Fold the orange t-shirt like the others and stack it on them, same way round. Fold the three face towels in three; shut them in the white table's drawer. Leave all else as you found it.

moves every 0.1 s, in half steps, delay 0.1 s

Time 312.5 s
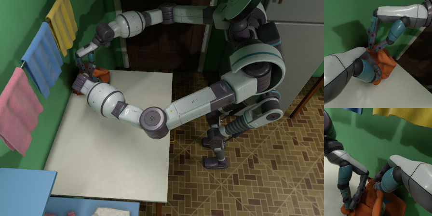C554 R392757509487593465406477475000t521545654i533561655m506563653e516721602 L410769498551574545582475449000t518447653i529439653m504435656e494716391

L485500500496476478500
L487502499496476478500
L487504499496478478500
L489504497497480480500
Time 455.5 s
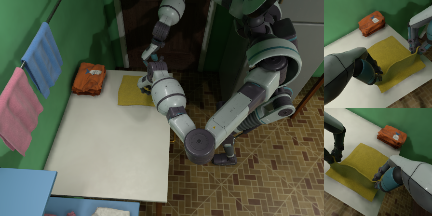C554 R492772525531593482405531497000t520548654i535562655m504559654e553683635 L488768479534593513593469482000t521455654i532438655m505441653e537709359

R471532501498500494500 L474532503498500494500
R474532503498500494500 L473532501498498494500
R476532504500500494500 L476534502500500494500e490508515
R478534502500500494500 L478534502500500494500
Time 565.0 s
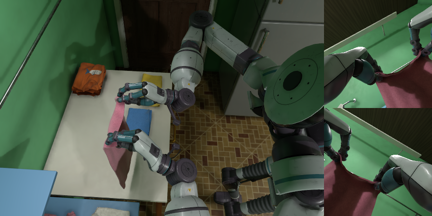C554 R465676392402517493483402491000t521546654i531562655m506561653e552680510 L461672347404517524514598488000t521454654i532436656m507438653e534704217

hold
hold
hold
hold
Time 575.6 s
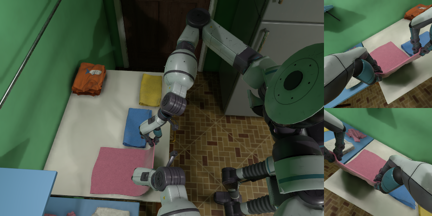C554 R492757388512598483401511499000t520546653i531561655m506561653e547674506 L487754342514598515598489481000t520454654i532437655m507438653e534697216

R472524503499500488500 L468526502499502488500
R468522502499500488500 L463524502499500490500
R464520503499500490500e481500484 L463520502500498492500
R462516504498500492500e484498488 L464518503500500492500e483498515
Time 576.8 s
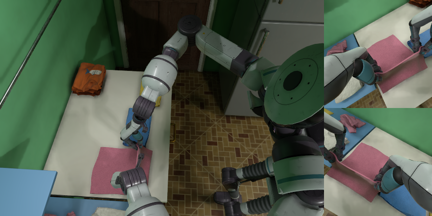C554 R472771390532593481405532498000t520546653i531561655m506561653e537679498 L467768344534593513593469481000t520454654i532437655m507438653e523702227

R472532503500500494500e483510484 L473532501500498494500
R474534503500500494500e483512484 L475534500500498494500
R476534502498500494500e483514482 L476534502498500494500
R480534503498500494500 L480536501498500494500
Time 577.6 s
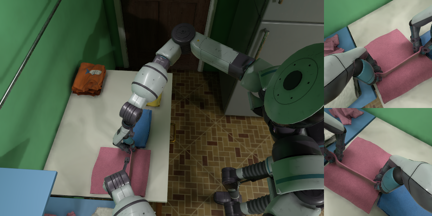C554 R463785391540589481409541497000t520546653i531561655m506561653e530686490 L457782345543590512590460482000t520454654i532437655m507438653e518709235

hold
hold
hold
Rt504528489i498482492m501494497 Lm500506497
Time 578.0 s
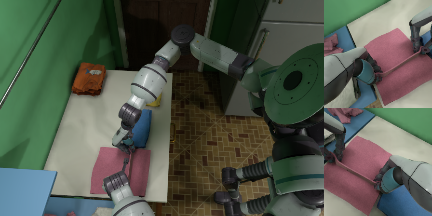C554 R463786391540590481409541497000t520546653i531561655m506561653e530686490 L457783345543590512590460482000t520454654i532437655m507438653e518709235

Rt503519493i498491496m500501499 Lt503479492i497511495m500499499
Rt502501498i500509501m500513501 Lt502498497i498493500m499487501
Rt502487500i501519500m500515501 Lt501512499i499483500m500481501
Rt502484500i501519500m500520501 Lt502515500i499481500m500481502
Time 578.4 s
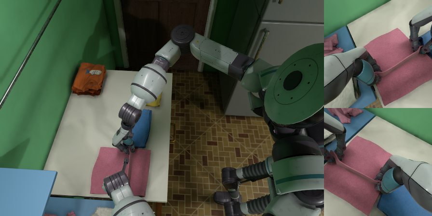C554 R463786391540590481409541497005t521545652i530570655m506571654e530686490 L457783345543590512590460482006t521455652i530430655m506427653e518709235

Rt501485501i500517499 Lt501515501i500483499
Rt500494501i500506500m500507501 Lt500506500i500493499m500496500
Lt500501500i500499500
Rt500501500
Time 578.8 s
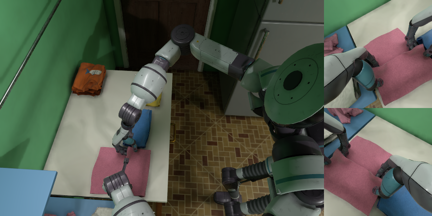C554 R463786391540590481409541497033t521531654i530584655m506584655e530686490 L457783345543590512590460482032t521468653i530415655m506416654e518709235

R498500499 L498500501
Le498492501
R498500501 L498500501
R498500501 L498500501
R498500501 L498500501
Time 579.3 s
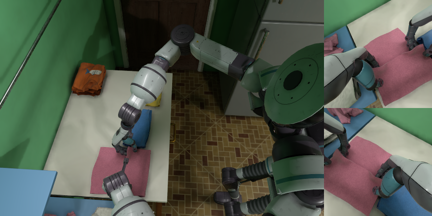C554 R463786391540590481409541497031t522532653i530584655m506584655e530686490 L457783345543590512590460482032t521468653i530416655m506416654e518708235

hold
hold
hold
R496500499501500504500 L496500501500502506500
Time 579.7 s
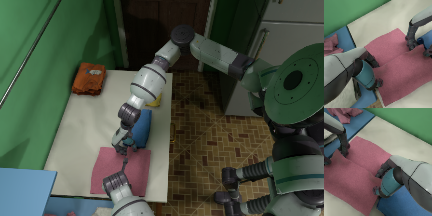C554 R462786391540590481409541497031t522532653i530584655m506584655e530686490 L456783345543590512590460482032t521468653i530416655m506416654e518708236

R492502500503500510500 L492500502499502513500
R485502500505498517500 L486502502498502517500
R479500499506496523500 L482502501498502523500
R473500501507496527500 L474502503497504528500
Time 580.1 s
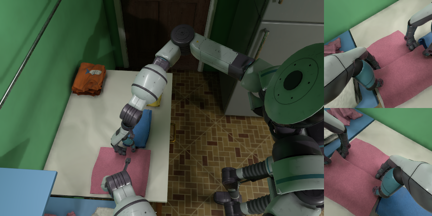C554 R460786391532593484405532497031t522532653i530584655m506584655e530686490 L454783345534593510593468481031t521468653i530416655m506416654e518708235

R469502502507498527500e497498497 L470502504497504528500
R464500503509498525500 L464502503497504526500
R461498502510496522500 L462500504495504522500
R461498502509496518500 L460500505495504520500e490498511
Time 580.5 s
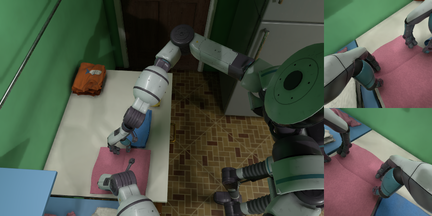C554 R451786392513599491401513496031t522532653i530584655m506584655e529686489 L445783346515599507597487478031t521468653i530416655m506416654e518709235

R459498503506498515500 L460498505496502518500
R458496505504500514500 L460496505497500513500
R460494505501500512500e494500491 L459494503501500510500
R460494505500500508500 L459494503500500508500
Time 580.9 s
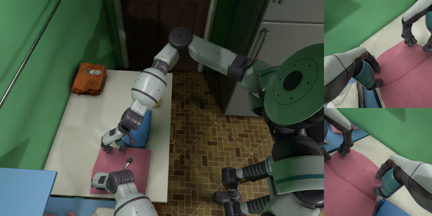C554 R443786393505600494400505495031t522532653i530584655m506584655e528687487 L437783347506600505597495478031t521468653i530416655m506416654e517709237

R460490505502500506500 L459492503500500508500
R459494503502500506500 L462494504
R460496505 L461498502501500504500
R464508505e488504485 L463508502e490500515
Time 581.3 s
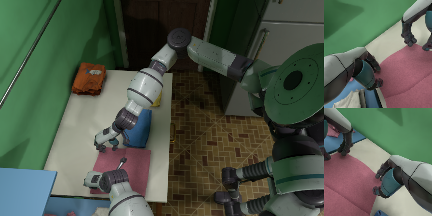C554 R434784393501600494400500495031t522532653i530584655m506584655e526687485 L429781347502600505597500477031t521468653i530416655m506416654e515709240

R469516502e487506483 L470518504
R478520502e490510486 L478520502
R484516502e496510493 L486516502
Re497506495 L494508500
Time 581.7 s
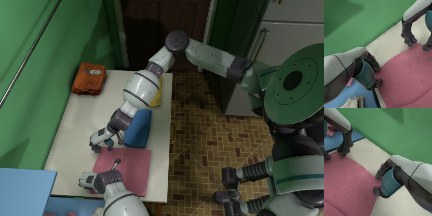C554 R428787394501600494400500495031t522532653i530584655m506584655e523688482 L423785347501600505597500477031t521468653i530416655m506416654e513710244

hold
hold
R500500500
hold
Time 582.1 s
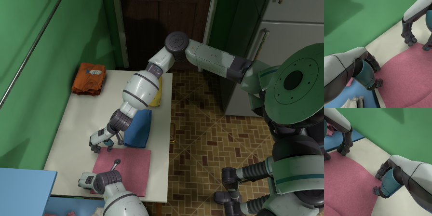C554 R428788394500600494400500495031t522532653i530584655m506584655e523689481 L422785348501600505597500477031t521468653i530416655m506416654e512711244

R502504499 L502504499
R504506499 L504506499
R506508500 L506508500
R504506501 L504508501
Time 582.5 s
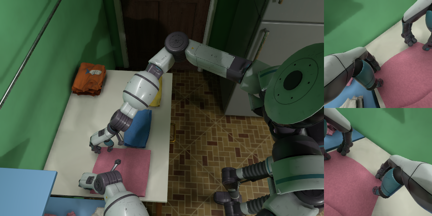C554 R428789394500600494400500495031t522532653i530584655m506584655e523689481 L423786347501600505597500477031t521468653i530416655m506416654e513711244

L502506499
hold
R500500500
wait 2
R500502500 L500502500
R500506500 L500506500
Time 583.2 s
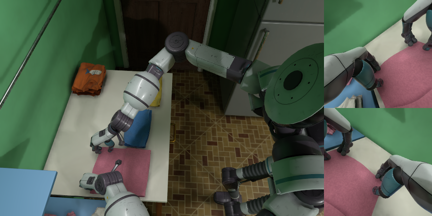C554 R429790394500600494400500495031t522532653i530584655m506584655e523690481 L423787347501600505597500477031t521468653i530416655m506416654e513712244

R499508498 L500508500
R499508498 L500508500
R500508500 L501508502m500500501
hold
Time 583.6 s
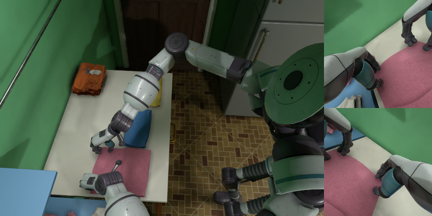C554 R429791394500600494400500495031t522532653i530584655m506584655e523691481 L423788347501600505597501477031t521468653i530416655m506417654e513712244

hold
Rt500501500i500497500m500498500 Lt500498500i500503499m500501500
R500508500t500505500i500494500m500495500 Lt500495500i500506500m500504500
Ri500494500 Li500505500m500505500
Rt500505500i500493500m500495500 L500508500t500495500i500504500
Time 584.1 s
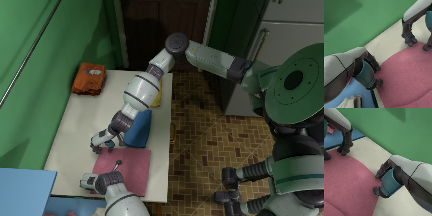C554 R429791394500600494400500495026t522534653i530580655m506580654e523691481 L423788348500600505597501477026t521466653i530420655m506419654e513712244

Rt500505500i500493500m500495500 Lt500496500i500506500m500504500
Ri500493499m500495500 Lt500496500m500504500
Rt500505500i500493499m500495500 Lt500495500i500505500m500504501
Rt500505500i500494500m500496500 Lt500495500i500506500m500504501
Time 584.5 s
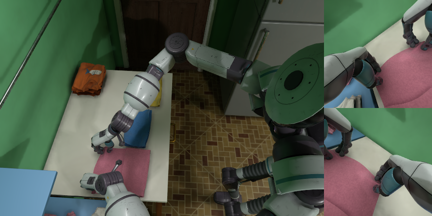C554 R429791394500600494400500495014t522539653i530572655m506574654e523691481 L423788348500600505597501477016t521462653i530426655m506425654e513712244

Rt500505500i500495500m500496500 Lt500494500i500506500m500504501
R498510501t500506500i500495500m500496501 L500510500t500494500i500506500m500505500
Rt500506500i500494500m500496501 Lt500494500i500507500m500505500
R500508500t500507499i500494499m500495500 Lt500493499i500507499m500505500
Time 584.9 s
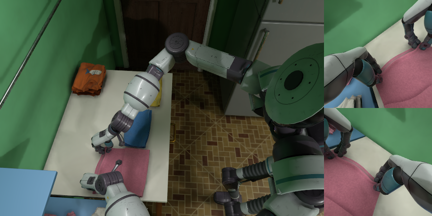C554 R429791394500600494400500495005t522543654i530567655m506569654e523691481 L423788348500600505597501477006t521457654i530431655m506430654e513712244

Rt500502499i500494499m500494500 L499508498t500492499i500507498m500505500
Ri500497499m500494500 Lt500497499i500505499m500505500
Rt500505499m500497499 L499510498i500502500m500505500
Rt501516496i499492497m500498498 Lt500491498i500505499m500502499
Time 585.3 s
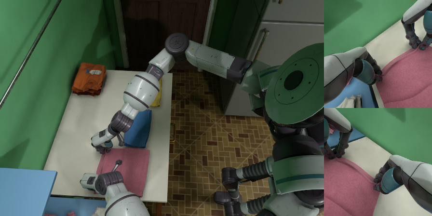C554 R429790394500600494400500495002t522541654i530564655m506563655e523691481 L423788348500600505597501477000t521456654i530436655m506435655e513712244

Rt502526492i499485494m500495496 Lt501480494i499511496m500504497
Rt503532488i498479491m500492495 Lt503470489i499517492m500507495
L500508500t503468487i499519491m500509495
Rt503531488
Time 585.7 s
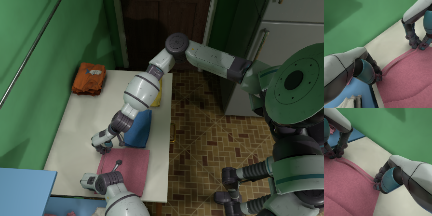C554 R429791394500600494400500495000t522544654i535562655m505564654e523691481 L423788348500600506597501477000t522452654i531438655m506437654e513712244

R499510502i493484493 L499510498t503471488
Ri492486493
Rt503531488m502491496 Li502519492
Ri495483492
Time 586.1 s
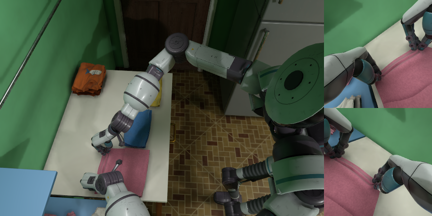C554 R429791393500600494400500495000t520545654i533561655m505564654e523691481 L424788348500600506597501477000t519452653i527437654m505437653e513712244

Ri503479491m501491496
hold
Ri495483492
Ri500481492
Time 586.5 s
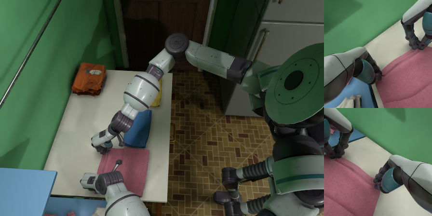C554 R429791393500600494400500495000t518546654i529562655m506564654e523691481 L424788348500600506597501477000t520452654i528438655m505437653e513712244

L499508496
L499510496
R499512504
hold
hold
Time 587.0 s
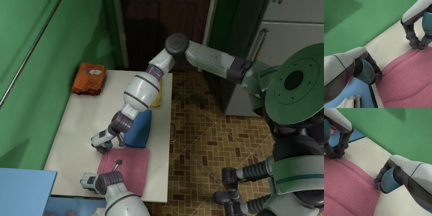C554 R429791393500600494400500495000t518546654i527562655m505564654e523691481 L424788348500600506597501477000t520452654i528438655m505437653e513712244

hold
R500510506
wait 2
R502504506 L499504496
R502496508502500501500 L498496494498500501500
R502486508503500503500 L500486494499500502500
R505474509i501480491 L502476493
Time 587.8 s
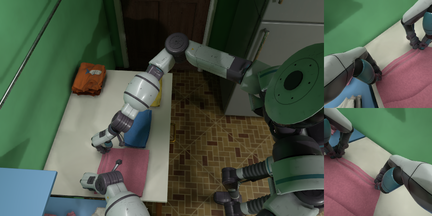C554 R429790394499600495400499495000t518546654i527563655m505564654e524691482 L423787348500600505597501477000t520452653i528438655m505437653e513712244

R508466508501500504500 L506468490499500504500
R510464508502500506500 L508464490
R512466505502500506500e510480514 L510466491499500504500
R516466504502500506500 L513466494500500506500
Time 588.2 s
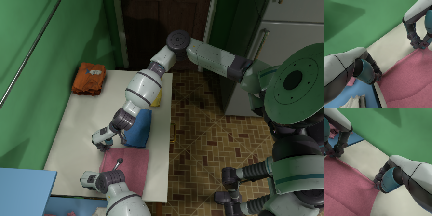C554 R430783394496600495400495495000t520546654i531562655m505564654e526687485 L425780347497600506597504477000t520451653i528437655m505437653e514710241

R520468505502500506500 L517468493498500507500
R522470505502500508500 L521470492498500507500e509484481
R524474504502500508500 L521472492500500506500e511484478
R524478504502500506500 L523478492500500506500
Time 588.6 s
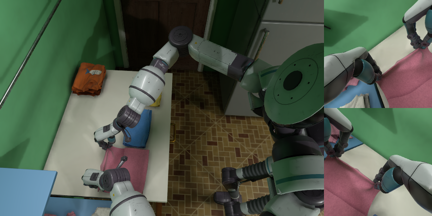C554 R434777394491600495401491495000t520546654i531562655m505564654e528686488 L428774347493600506597508477000t520451653i528437655m505437654e516708238

R520484505501500504500 L518484491499500504500
R514490505 L512488493499500504500
R507496504502500501500 L507494494
hold
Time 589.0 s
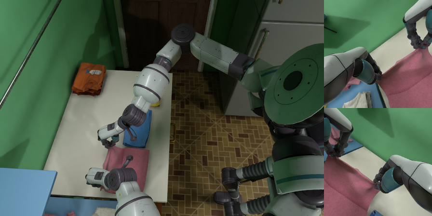C554 R438773393487599495401487495000t520546654i531562655m505564654e530685491 L432770347488599506597513477000t520451653i528437655m505437654e518707235

hold
hold
R505498505 L505496495
R512492505501500502500 L511490495499498502500
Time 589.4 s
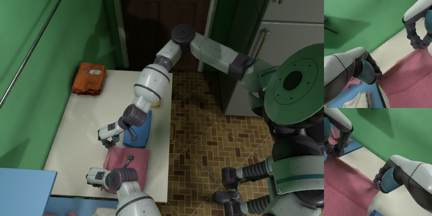C554 R438772393487599496401487495000t520546654i531562655m505564654e530685491 L432770347488599506597513477000t520451653i528437655m505437654e518707235

R519484503501500504500e512490513 L517482495499498504500
R525480502502500506500e512486513 L526480495500500506500
R531478498502500506500 L530478494500500506500
R535482499502500506500 L536482495500500506500
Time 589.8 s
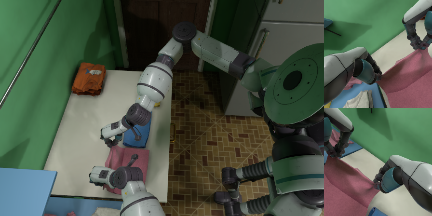C554 R443768393483599496402483495000t520546654i531562655m505564654e533683493 L437765347484599507596517478000t520451653i528437655m505437654e520706232

R539484498502500508500 L536482497500500508500
R541490499503500510500 L540488495499500511500e518498481
R543496497503500510500 L540494495499500511500e518500481
R541500497501500512500 L542498495501500510500e520506480
